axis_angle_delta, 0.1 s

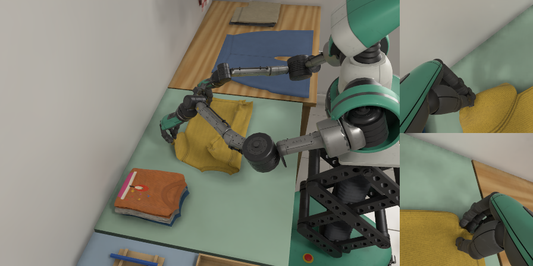R 617 -238 16, 0 0 -100, 82 -57 1, 17, tips 14 30 125, 21 62 125, 4 62 125, -13 63 122, -28 65 109. L 677 56 64, 0 0 -100, -100 0 0, 0, tips 13 -43 125, 21 -49 125, 3 -51 127, -13 -47 122, -28 -49 109. Base. Camera 267 1043 1067, 21 -70 -68, -97 -24 -6

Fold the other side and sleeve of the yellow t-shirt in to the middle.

right position: -0.2 0.0 -0.3; rotation: -0.84 0.45 -0.30 0.1; gripper: 0.8; thumb: 0.1 0.4 0.0; index: 0.0 -0.5 0.0; middle: 0.0 -0.5 0.0; ring: 0.0 -0.6 0.0; little: 0.0 -0.6 0.0
left position: 0.1 0.0 0.0; thumb: 0.3 -2.1 -0.8; index: -0.1 0.7 -0.3; middle: 0.1 0.7 -0.3; ring: 0.0 0.0 0.0; little: 0.0 0.0 0.0
base: 0.0 0.0 0.0
